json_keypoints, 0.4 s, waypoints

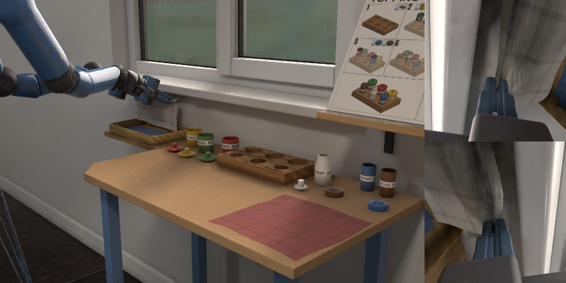R 751 -3 138, 87 -18 -46, 47 0 88, 2. L 754 183 138, 88 -1 -47, -47 0 -88, 2. Base. Camera -382 -1418 447, 67 70 -25, 72 -69 -1
{"right": {"points": [646.8, 18.1, 193.1, 745.8, -3.4, 127.8, 756.3, -3.4, 147.4]}, "left": {"points": [648.0, 184.4, 194.1, 748.8, 183.0, 128.1, 759.2, 183.0, 147.6]}, "base": [0.0, 0.0, 0.000]}

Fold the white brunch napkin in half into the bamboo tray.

{"right": {"points": [653.2, 15.4, 187.6, 749.8, -6.8, 119.0, 761.3, -6.9, 139.2]}, "left": {"points": [652.8, 180.9, 188.3, 751.6, 179.8, 119.2, 762.9, 179.7, 139.3]}, "base": [0.0, 0.1, 0.000]}
